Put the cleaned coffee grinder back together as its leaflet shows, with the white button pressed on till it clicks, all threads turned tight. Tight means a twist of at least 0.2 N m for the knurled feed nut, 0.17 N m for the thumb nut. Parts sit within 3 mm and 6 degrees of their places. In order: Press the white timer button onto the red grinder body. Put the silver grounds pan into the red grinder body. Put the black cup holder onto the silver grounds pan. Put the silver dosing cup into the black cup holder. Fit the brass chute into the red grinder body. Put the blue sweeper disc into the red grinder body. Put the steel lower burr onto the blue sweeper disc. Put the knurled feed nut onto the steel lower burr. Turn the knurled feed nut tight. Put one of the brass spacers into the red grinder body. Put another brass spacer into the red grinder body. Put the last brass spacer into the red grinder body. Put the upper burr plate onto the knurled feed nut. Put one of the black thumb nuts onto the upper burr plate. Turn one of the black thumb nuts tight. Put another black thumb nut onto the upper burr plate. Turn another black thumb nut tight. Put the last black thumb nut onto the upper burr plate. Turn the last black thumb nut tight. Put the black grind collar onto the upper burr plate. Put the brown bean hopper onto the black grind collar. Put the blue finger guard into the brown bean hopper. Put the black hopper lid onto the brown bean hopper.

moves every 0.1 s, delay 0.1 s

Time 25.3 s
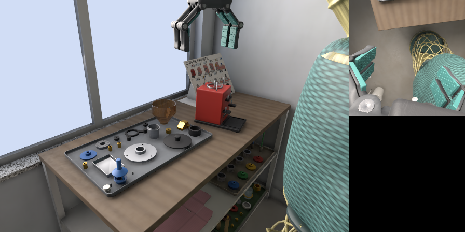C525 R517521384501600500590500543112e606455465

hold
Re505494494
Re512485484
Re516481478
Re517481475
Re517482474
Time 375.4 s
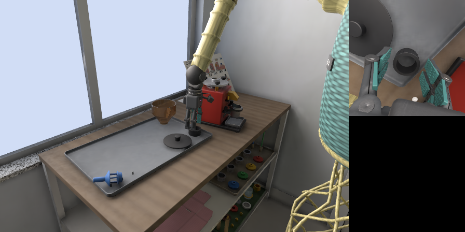C525 R522623494500600500541500591069e572459522

R504502499
R503503499
R502503499
R501504499
R500504500
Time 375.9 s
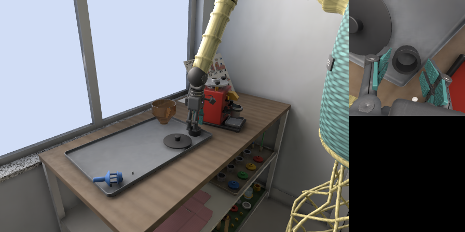C525 R524625494500600500542500591069e570459522

R499504500
R500504500
R500505499
R500504499
R500502499
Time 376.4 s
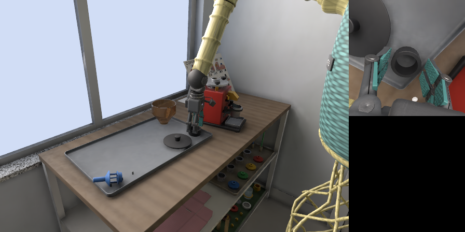C525 R524627494500600501542500591069e569461521

hold
hold
R500500500500500500478
R500500500
hold
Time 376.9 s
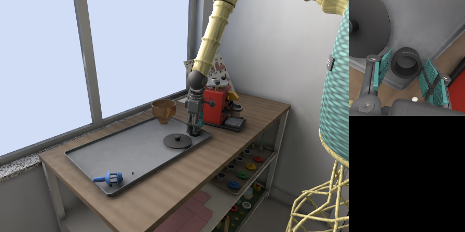C525 R524628494500600501542500591066e568462521

hold
hold
hold
R500490500
R501479501e514486504
R503467503e523479506
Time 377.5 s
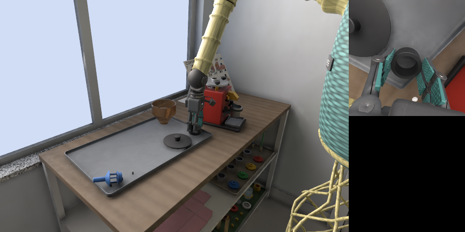C525 R524625494500600501542500591056e569460521

R505458506e531472507
R506452508500501499500e537467507
R507451509e539469506
R507451510e541471505
R507451509e541473504
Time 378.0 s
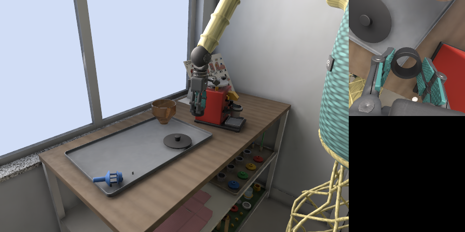C525 R527601498500600501543499590056e587445524

R506451509500501500500e542475503
R506451510e542477502
R508451512e543480501
R510453514e544483501
R514459521500501499500e546489503
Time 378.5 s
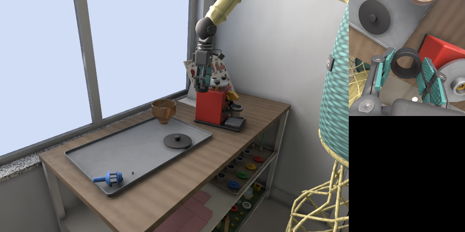C525 R531574504499600501543500590056e611431526

R519467529500502499500e548496505
R524481536500502499500e546503507
R527493540500502499500e542508508
R527502542e537512508
R526507540501502499500e531513508
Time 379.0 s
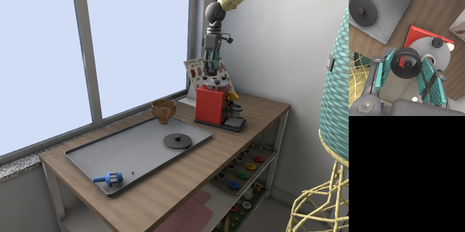C525 R543562522499600500546500589056e637431529

R519512528e517512506
R510515514
R503511505
R500503501
hold
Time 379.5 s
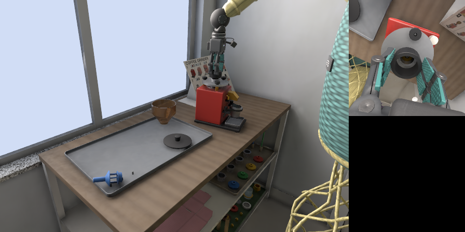C525 R550568533500600501547499588056e645436532

hold
hold
R500501500
R500502499
R500502499
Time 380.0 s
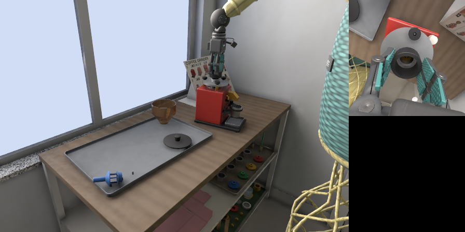C525 R550568533500600501547499588056e645436532

R500502499500500501500
R500503500
R501504500
R500504499
R500504499
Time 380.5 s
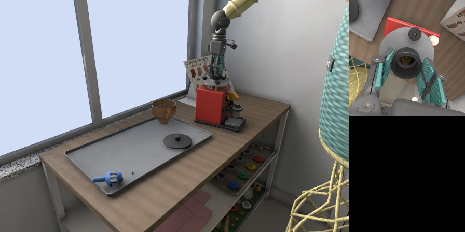C525 R550570533499600501547500588056e645437533

R500504499
R500504499
R500504499
R500505500e499504503
R500505500e499505503
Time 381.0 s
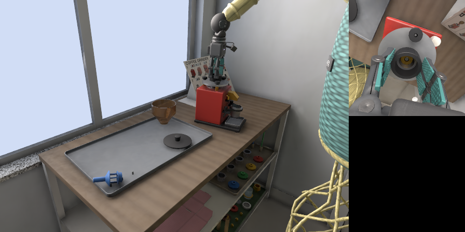C525 R550573533499600501547500588056e643438533

R500504499
R500499499
hold
hold
hold
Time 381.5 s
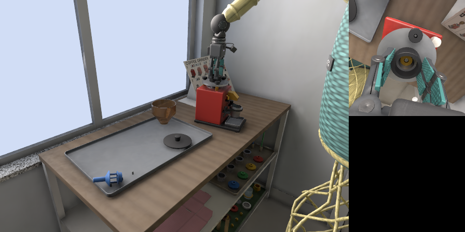C525 R550574533499600501547500588056e643439534

hold
hold
R500500499500500500510
hold
hold
hold
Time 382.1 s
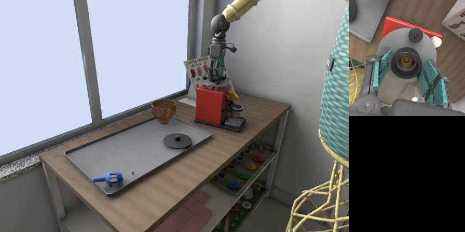C525 R550574533499600501547500588066e643439534

R499499499
R498491498
R496480498500500500494
R482476493e492490495
R465479487500499500484e472490495
R453488484e456492494
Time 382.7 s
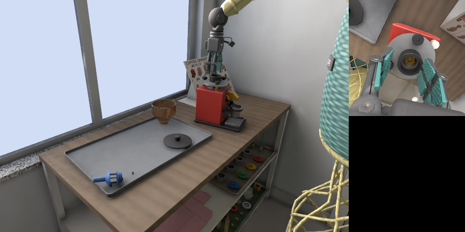C525 R545566531499600501547500588057e642436532

R448496483500499499492e450496494
R451505483500499500500e447501494
R454514484500499501492e447506494
R456523484500499501500e447512495
R457529485
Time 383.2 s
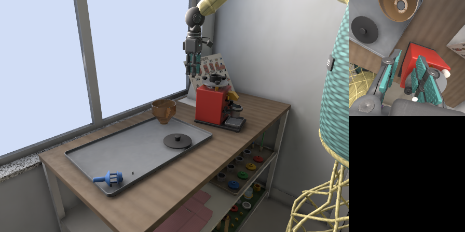C525 R518568522500600501545499589034e615434529

R458531486500499501497
R460532487
R461532487500499501500e454525492
R461533487500499501500e457528492
R460533487500499501500e458528490
